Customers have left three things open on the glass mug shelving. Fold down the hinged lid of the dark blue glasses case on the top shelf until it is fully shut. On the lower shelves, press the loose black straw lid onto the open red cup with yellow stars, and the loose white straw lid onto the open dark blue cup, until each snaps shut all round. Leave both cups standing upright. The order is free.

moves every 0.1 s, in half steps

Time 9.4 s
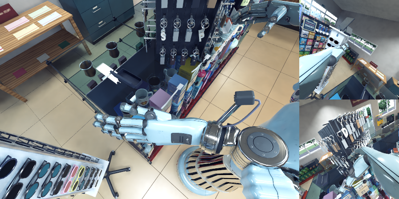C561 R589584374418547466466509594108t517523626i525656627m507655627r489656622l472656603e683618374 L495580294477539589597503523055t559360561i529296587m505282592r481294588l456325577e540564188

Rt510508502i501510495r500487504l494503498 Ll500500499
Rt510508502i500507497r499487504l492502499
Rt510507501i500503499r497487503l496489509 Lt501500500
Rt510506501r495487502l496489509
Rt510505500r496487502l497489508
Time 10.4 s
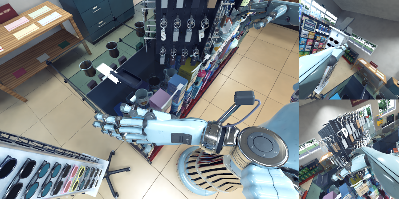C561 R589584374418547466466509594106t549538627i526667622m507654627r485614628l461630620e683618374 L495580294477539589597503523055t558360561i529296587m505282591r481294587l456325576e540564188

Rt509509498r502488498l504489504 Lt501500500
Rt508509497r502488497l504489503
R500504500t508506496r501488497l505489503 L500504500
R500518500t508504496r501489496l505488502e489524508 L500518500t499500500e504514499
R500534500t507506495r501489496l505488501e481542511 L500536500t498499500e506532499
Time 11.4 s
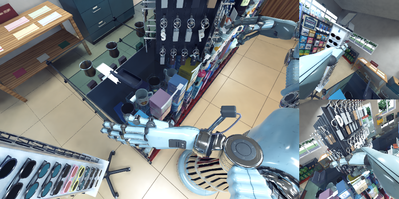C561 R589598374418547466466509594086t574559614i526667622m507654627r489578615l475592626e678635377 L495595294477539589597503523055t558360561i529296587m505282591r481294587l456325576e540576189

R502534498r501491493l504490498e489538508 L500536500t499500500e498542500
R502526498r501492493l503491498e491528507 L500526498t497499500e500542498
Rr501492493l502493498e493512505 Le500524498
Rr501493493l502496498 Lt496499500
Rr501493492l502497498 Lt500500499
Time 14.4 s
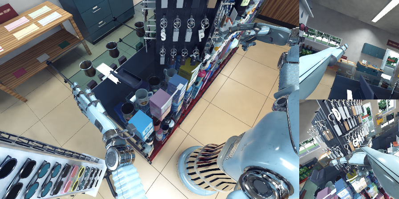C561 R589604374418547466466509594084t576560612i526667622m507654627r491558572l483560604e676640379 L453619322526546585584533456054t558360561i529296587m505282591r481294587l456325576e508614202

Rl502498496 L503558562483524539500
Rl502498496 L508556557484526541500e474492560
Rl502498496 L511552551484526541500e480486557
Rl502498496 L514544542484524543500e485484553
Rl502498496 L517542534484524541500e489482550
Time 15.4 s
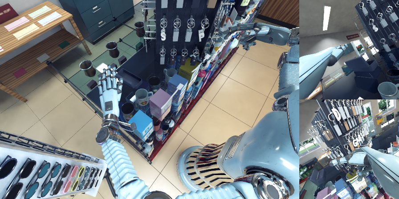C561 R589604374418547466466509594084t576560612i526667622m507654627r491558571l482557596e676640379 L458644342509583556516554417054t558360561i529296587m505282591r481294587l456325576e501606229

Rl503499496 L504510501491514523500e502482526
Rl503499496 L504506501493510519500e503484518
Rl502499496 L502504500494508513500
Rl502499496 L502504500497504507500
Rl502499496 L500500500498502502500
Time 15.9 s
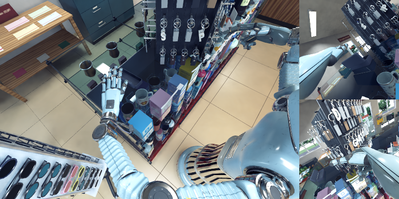C561 R589604374418547466466509594084t576560612i526667622m507654627r491558572l482555591e676640379 L458646342500586550500550414054t558360561i529296587m505282591r481294587l456325576e501604233

Rl502500496
Rl502500496
Rl502500496
Rl502500496
R502514500488498500500l502500496 L502508500
R502532500474498500500l502500496 L505518503
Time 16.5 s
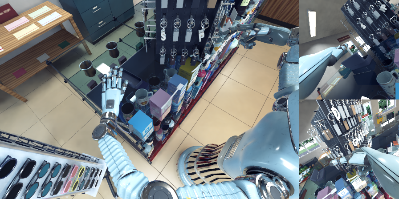C561 R589604374418546465466510594084t576560612i526667622m507654627r491558572l482555585e676642379 L458646342500587550500550413054t558360561i529296587m505282591r481294587l456325576e501604234

R502540500465498499500l502500496 L505522505
R502542502463498497500l502500496 L505524505
R503542504461498498500l502500496 L505524503
R503540504462500499500l502500496e516526486 L505524503
R501540504464500499500l501501496e525522480 L503524506
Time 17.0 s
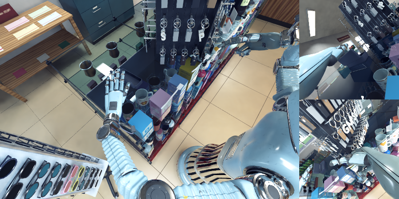C561 R590616374419530449465544582084t576560612i526667622m507654627r491558572l482555580e676650377 L460653343500587550500550413054t558360561i529296587m505282591r481294587l456325576e500607234

R501540506464500499500l501501496 L505522505
R501542508464502499500l501501496 L505524505502498500500
R499544506464504499500l501501496 L505524505
R497544505464504499500l501501496 L507514509
R497544507464506501500l501501496 L512500516r500500501
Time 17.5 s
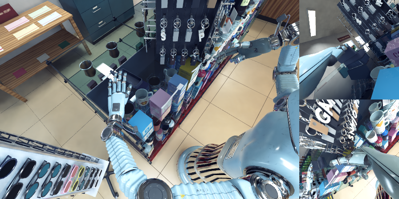C561 R590627375418511443466571562084t576560612i526667622m507654627r491558572l481556574e678659373 L461658345500586551501551414055t558360561i529295586m505282591r481294587l456325576e499611235

R499546506464506501500l501501496 L517496522
R499548504464508501500l501501496 L520494523
R496550503466508501500l501501496 L518492524498500500500i500501502r499501502
R494550499466508503500 L517494522496500501500
R494550499464510503500l501502497 L519494521496500501500
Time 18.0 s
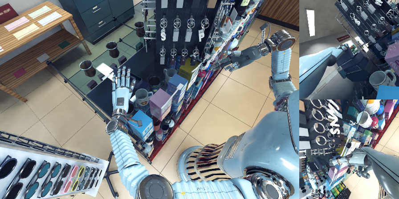C561 R588639376415489449467587536084t576560612i526667622m507654627r491558572l480557569e679672366 L466657351500587550501550413054t558360561i529296587m505282591r480294587l456325576e499610238

R496552499464510503500l501502497 L520496523494500501500i500500499
R495552497466512503500 L519500521492500499500i500500499
R493550495466512503500 L521504521490500499500r501500500
R493550493466512503500 L521508519486500500500i500500501
R493552493466512503500 L519510518484502500500
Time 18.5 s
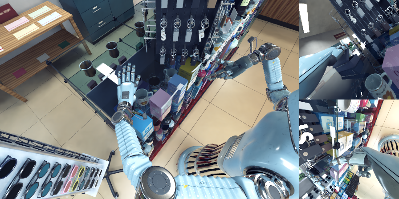C561 R586653376411471465466594509084t576560612i526667622m507654627r491558572l479559566e679684355 L471658357500591542501542409054t558359561i529296587m505282591r480294588l456325576e500605243

R495552491466512503500 L516518514482502501500
R493550491464514503500 L513520508482500501500i500500499
R490550489466514503500 L508522503484498500500i500500499
R490550487466514503500 L506522499488500500500
R490548487466514503500 L502514500492500501500
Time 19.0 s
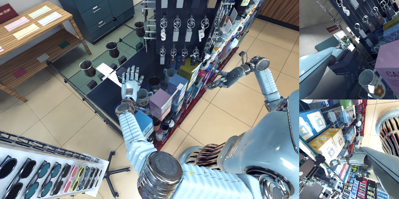C561 R584666375409459489462591482084t576560612i526667622m507654627r491558572l479559566e679694341 L474664358500596528500528404054t557359561i529296587m505282591r481293587l455324576e503599251

R490548485468514503500 Li500500501
R492534489478510501500 Lr499501501
R497512496490504499500 Li500499500l500501502
Lr499501502
Li500499499
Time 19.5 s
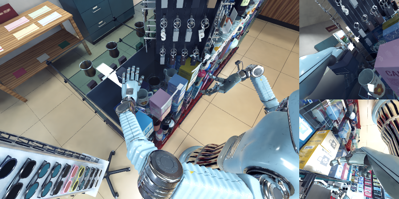C561 R582673373410457503458586469084t576560612i526667622m507654627r491558572l479559566e679697333 L474664358499596527500527404055t557359561i529295587m505282591r480293586l455324575e503599251

Li500503504r500502503
Re521486505 L500506498i500503505r500502503
Re552460513 Li500500498l500501502
Re569440518
Re570430522 Li500497494
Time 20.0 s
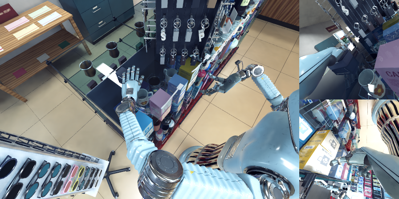C561 R582673373410457503459586469084t576560612i526667622m507654627r491558572l479559566e688690336 L474664359499596527500527404053t557359561i529298591m505282591r480294588l455324576e503599251

Re564426523 L500508498i501498494l501501502
Re556422524 Li501498493
Re548420525
R500504500498502500500e537430521 L500500498i500502502
R493522493486508502500e518470501 L501476492i500501501
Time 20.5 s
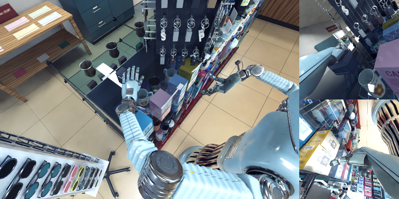C561 R582674373410457503458585469084t576560612i526667622m507654627r491558572l479559566e702669343 L474664358499596527500527404054t557359561i529296586m505282591r480294587l456324577e503599251

R488540488472514504500e504508483 L500448486
R488546484466518505500e499522476 L493428481502498500500i500500501r500499500l500500499
R487546482466518503500e499524476 L486422476507496503500r500499499
R485544482468516503500 L478414473509496507500
R483542482468516503500 L471408470511494508500i500499499
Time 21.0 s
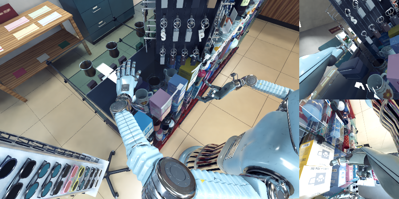C561 R578686371414458530449572453084t576560612i526667622m507654627r491558572l479559566e701675337 L471645353496595531502531405054t557359561i529297589m505282591r480294588l456325577e508588245

R483542482468518503500 L469406468513492508500i500499498e519468461
R485542482468518503500 L471406470515492508500l500499500e519472463
R485540480466516503500 L471406470516490510500
R483540480466516503500 L471408468514490510500
R481540482468518503500 L471408468514492510500l500500499
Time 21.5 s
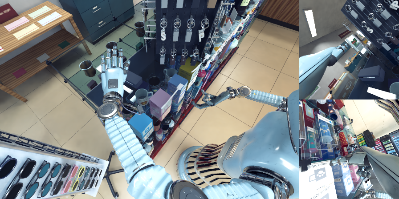C561 R574698367423469555437552442084t576560612i526667622m507654627r491558572l479559566e699681331 L462618345485589543507544410054t557359561i529296587m505282591r480294588l456324577e513581234

R481538482468518503500 L473408468516492510500l500501500
R483538480468518503500 L473408468516490510500l500500499
R483536480468518503500 L473406468516490510500l499500500
R483536482468518503500 L473406468516490510500
R482536484468518505500 L473408468516490510500l500500501
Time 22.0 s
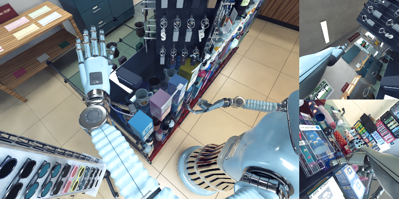C561 R569709363436486575425532442084t576560612i526667622m507654627r491558572l479559566e696686328 L454592336473580554509558419054t557359561i529296587m505282591r480294588l455324576e516578226

R480534485468516505500 L473408468514490510500
R480534485468516505500 L475408465514490510500
R482534486468518505500 L477408467516490510500
R480532487468518505500 L475408465516488510500l500500499
R480532487468518505500 L475408465516488510500
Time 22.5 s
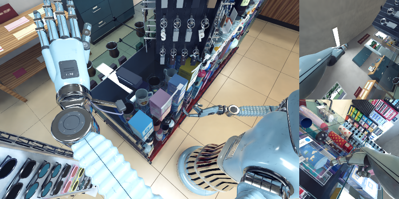C561 R564719360450508586414510450084t576560612i526667622m507654627r491558572l479559566e690690331 L446566327460569561511569429054t557359561i529296587m505282591r480294588l455324577e520575223

R480532487469518507500 L477408465516488512500l500500499
R480532487469518507500 L479408465516488512500
R478530487469518507500 L481416468516490510500
R478532489469520507500 L490450483
R480532489469520507500 L497486496502498502500
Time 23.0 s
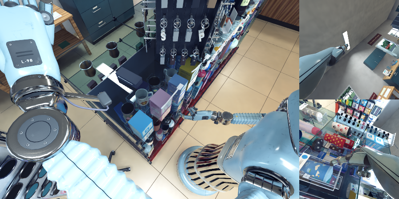C561 R558729356466532588406491467084t576560612i526667622m507654627r491558572l479559566e682699322 L441544319450557565511578439054t557359561i529296587m505282591r480294588l455324576e521573225

R480532489469518507500e471522466 L500500500
R482530490469518507500e469520466
R482530490469520509500e467520456
R482532490471520508500
R482532490471520508500
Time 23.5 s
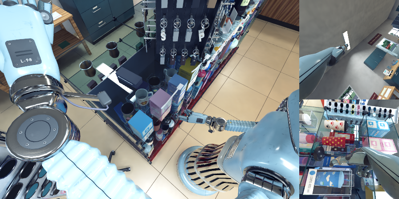C561 R553739353478555580403477489084t576560612i526667622m507654627r491558572l479559566e673705310 L441543319449557565511579439054t557359561i529296587m505282591r480294588l455324576e521573225

R484532490471520508500
R484532490471520508500e467512464
R486532490471520508500e471510484
R486530490471522508500e473510498
R488532490471522510500e475508506
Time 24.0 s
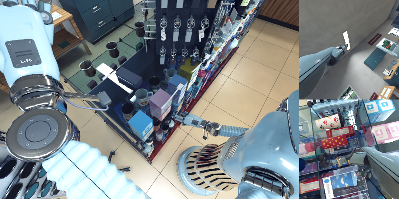C561 R550749350487575565406470517084t576560612i526667622m507654627r491558572l479559566e664708302 L440544319449557565511579439054t557359561i529296587m505282591r480294588l455324576e521573225

R490532489471522510500e477508509
R490532489473522510500e478506513
R492532489473522510500e476506516
R496532488473524508500e478506515
R498532488475524508500e476506516
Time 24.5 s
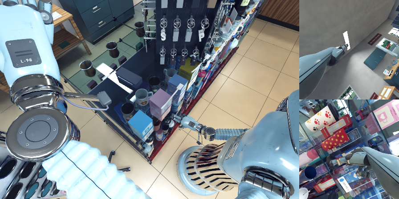C561 R547759346491589545416469545084t576560612i526667622m507654627r491558572l479559566e657710305 L440544319449557565511579439054t557359561i529296587m505282591r480294588l455324576e521573225

R500532488475526510500e476506516
R502532488475526510500e476504514
R505530489477526509500e476504514
R509530491479528511500e475504512
R511530490481530511500e477504495
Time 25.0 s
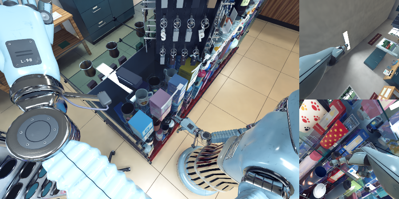C561 R548768342491596526435474571084t576560612i526667622m507654627r491558572l479559566e651711309 L440544319449557565511579439054t557359561i529296587m505282591r480294588l455324576e521573225

R513528490483530510500e478502475
R515524492485528508500e482500470
R509514495491516505500
R504504497
hold
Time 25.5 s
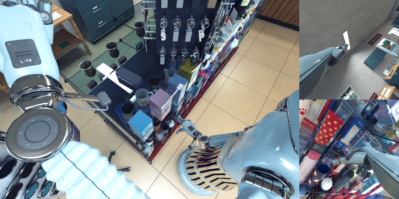C561 R551773340488598518451479585084t576560612i526667622m507654627r491558572l479559566e647712304 L440544319449557565511579439054t557359561i529296587m505282591r480294588l455324576e521573225

R500500500
R492500503500502498500
R462502516500508498500
R433506528500510500500
R430506534500508500500e417498524
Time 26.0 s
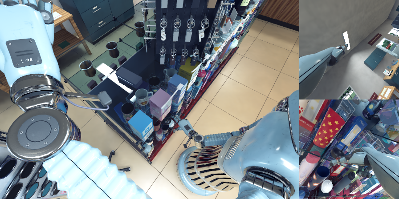C561 R543774343490598518455479587084t576560612i526667622m507654627r491558572l479559566e637712305 L441543319449557565511579439054t557359561i529296587m505282591r480294588l455324576e521573225

R441504541500506500500e429496543
R452504543e442492543
R461506540e451490539
R475512526e466492531
R492518515e481496521
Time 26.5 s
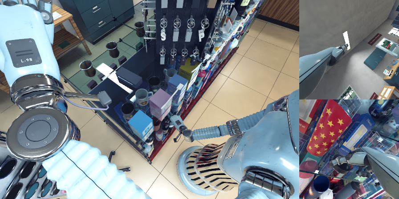C561 R530777353490598519457479588084t576560612i526667622m507654627r491558572l479559566e621710315 L440544319449557565511579439054t557359561i529296587m505282591r480294588l455324576e521573225

R499520510e488496512
R501518506
R500512502
hold
hold
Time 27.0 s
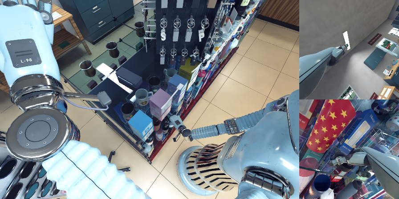C561 R530781355490598519457479588084t576560612i526667622m507654627r491558572l479559566e619709317 L440544319449557565511579439054t557359561i529296587m505282591r480294588l455324576e521573225

R502498500
hold
Ri499490505m500492501
Ri500487506m500487502
Ri501487506m500487502
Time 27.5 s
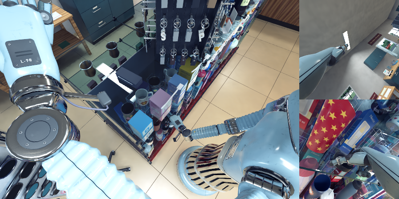C561 R530781355490598518457479588076t576560612i525658627m506647628r491558572l479559566e619709317 L440544319449557565511579439054t557359561i529296587m505282591r480294588l455324576e521573225

Ri501487505m500487501
Ri500489503m500487501
Ri500488503m500489500
Ri501487503m500490499
Rt499502500i501487503m500489499
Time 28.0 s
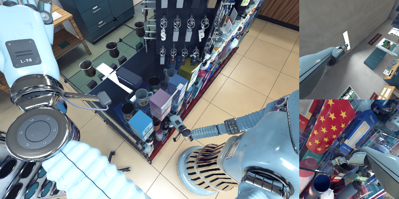C561 R530780355490598519457479588062t578558612i526644631m506629629r491558572l479559566e619709317 L440544319449557565511579439054t557359561i529296587m505282591r480294588l455324576e521573225

Rt498504501i501487503m501488499
Rt496506502i501487503m501489499
Rt494508502i502488502m501491498
hold
hold
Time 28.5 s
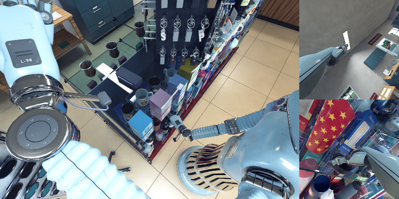C561 R530780355490598519457479588058t578558611i526641632m507625629r491558572l479559566e619709317 L441544319449557565511579439054t557359561i529296587m505282591r480294588l455324576e521573225

R504484501502500498500t498503502m500500498
R505462503504500499500t496504502m500501497
R504442499505498503500t496505502m499502496
R503428493505496503500t495510502m499502497
R502418488507494503500t495512501m500501499
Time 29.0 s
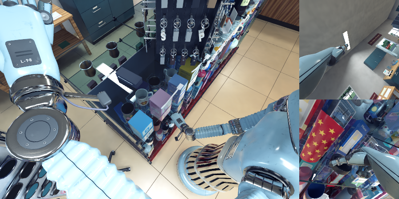C561 R531766354488597522456475586059t576558613i527641632m506626624r491558572l479559566e627711317 L441544319449557565511579439054t557359561i529296587m505282591r480294588l455324576e521573225

R500410486507492505500m500500502e535504505
R500406484505492505500e530502512
R497408482505492505500e518498530
R487426478507488507500t501498499m501495502e505498532
R472448474509484507500t502497499m502493503e495498519
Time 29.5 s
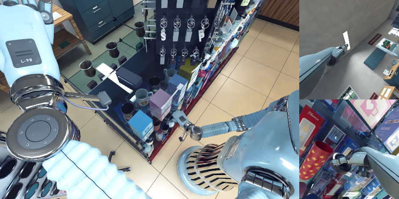C561 R529743349480595526449468580057t578560612i527641632m506625627r491558572l479559566e633711322 L441544319449557565511579439054t557359561i529296587m505282591r480294588l455324576e521573225

R457472466511480508500t502497499e485496508
R446488459512478510500t499500501m502496502e475496508
R443498458511476508500t496505502m501500500
R446500463511478508500t493509503i501492501m499505498
R466500477507486505500
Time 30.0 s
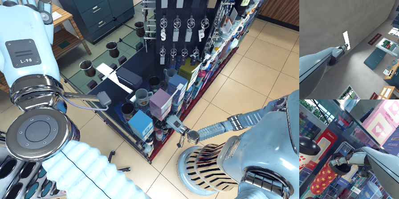C561 R514740339468589531438455564058t577557612i528639632m507624628r491558572l479559566e626710323 L440544319449557565511579439054t557359561i529296587m505282591r480294588l455324576e521573225

Rt498505501m498504498
Rt499506500m498502498
Rt499508500
Rt498511500m500499500
Rt496512500
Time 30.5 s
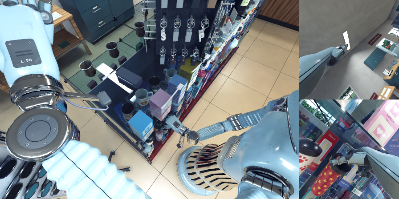C561 R514740339467589531437455564057t578559611i528640632m505626626r491558572l479559566e626710324 L440544319449557565511579439054t557359561i529296587m505282591r480294588l455324576e521573225

R497498505498500500500t495512501
R492496513496500501500
R486496518496498501500
R484496518496498501500t503489500m501500501
R486498516496500501500t505489499i500496501
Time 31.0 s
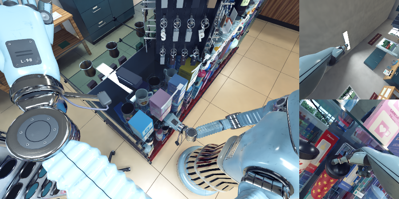C561 R510740342466590527437457565047t575564612i528630634m506625627r491558572l479559566e624709326 L441544319449557565511579439054t557359561i529296587m505282591r480294588l455324576e521573225

R486500514t506489498i500494500
R486500512t502494499
R488500512t499500501
R489502510495500495500t497502501
R493504509488500486500t498503501
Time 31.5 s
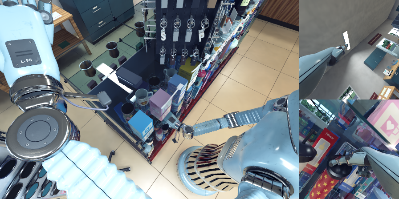C561 R507740345469592524436461566050t577559612i528624634m507625628r491558572l479559566e621708327 L440544319449557565511579439054t557359561i529296587m505282591r480294588l455324576e521573225

R495504507483500480500
R495504505481500479500t499502500i500499500e476490514
R496506501485500482500i500496500
R502506498t499502500
R507506495
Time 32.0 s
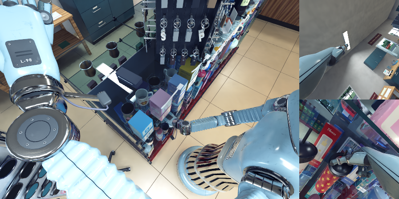C561 R507742345482598513432478570046t576562612i528623633m507626627r491558572l479559566e616706329 L441544319449557565511579439054t557359561i529296587m505282591r480294588l455324576e521573225

Rt499499501m499499500
Rt499497501m499498500
Rt499497501
Rt500498500m500498501
hold
R500502500
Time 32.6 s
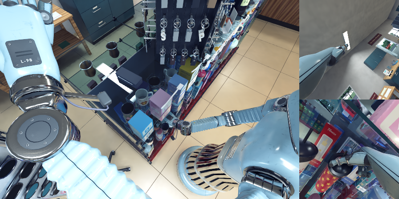C561 R507742345482597513432478569048t576558612i528621634m506624627r491558572l479559566e617707329 L441544319449557565511579439054t557359561i529296587m505282591r480294588l455324576e521573225

R500500500
R500498500
R502496500
R502494500t501503499m501503499
Rt501505499m501502500
